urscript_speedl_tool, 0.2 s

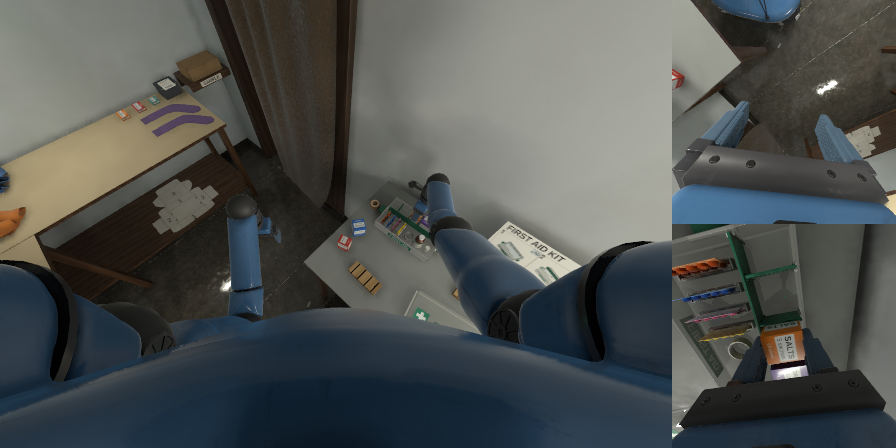R 368 872 509, 0 100 0, 67 0 75, 49. L -259 742 333, -1 100 4, -100 -1 -3, 94. Base. Camera 938, 0 88 47, 100 0 0

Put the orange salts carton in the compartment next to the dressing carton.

speedl(in_tool([0.000, 0.000, 0.000, 0.02, 0.04, 0.00]), a=5) # right
rq_move(93) # right
speedl(in_tool([0.000, 0.000, 0.000, 0.00, 0.00, 0.00]), a=5) # left
rq_move(0) # left
set_base([0.000, 0.000, 0.00])
